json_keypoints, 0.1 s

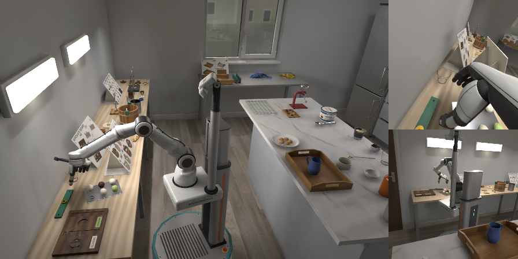R 739 -240 147, 30 -12 -95, -31 -95 2, 111, tips 21 1 176, 30 132 178, 5 133 178, -18 133 173, -39 131 154. Base. Camera 552 1334 1242, -34 -82 -47, -93 37 1
{"arm": {"points": [703.1, -225.7, 260.7, 759.9, -178.3, 145.8, 718.9, -302.3, 148.7], "thumb": [21.0, 0.6, 176.3], "index": [30.0, 132.3, 178.0], "middle": [5.3, 132.7, 177.8], "ring": [-17.5, 133.0, 172.9], "little": [-38.5, 130.6, 153.6]}, "base": [0.0, 0.0, 0.000]}

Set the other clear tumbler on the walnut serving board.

{"arm": {"points": [697.8, -283.8, 258.6, 761.5, -242.9, 144.8, 710.8, -363.2, 148.2], "thumb": [21.1, 0.7, 176.3], "middle": [5.4, 133.2, 178.0], "ring": [-17.5, 133.2, 172.8], "little": [-39.5, 134.7, 151.8]}}
